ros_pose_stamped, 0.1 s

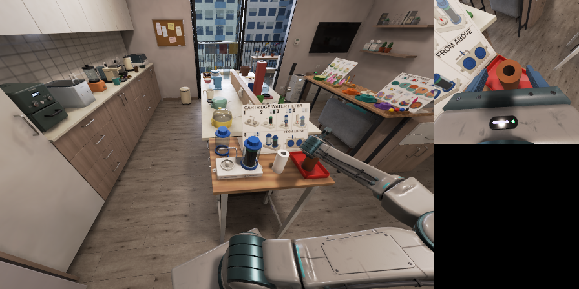R 318 -558 133, 30 -75 -59, -93 -37 0, 86. Base. Camera 2 116 622, 72 -30 -63, -39 -92 0
pose: {position: {x: 0.3184, y: -0.5577, z: 0.1332}, orientation: {x: 0.737, y: -0.502, z: 0.374, w: 0.255}}
gripper: {position: 0.0859}
base: {forward: 0.0000, left: 0.0000, turn_left: 0.000}

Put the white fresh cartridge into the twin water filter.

pose: {position: {x: 0.3300, y: -0.5175, z: 0.1511}, orientation: {x: 0.750, y: -0.484, z: 0.378, w: 0.245}}
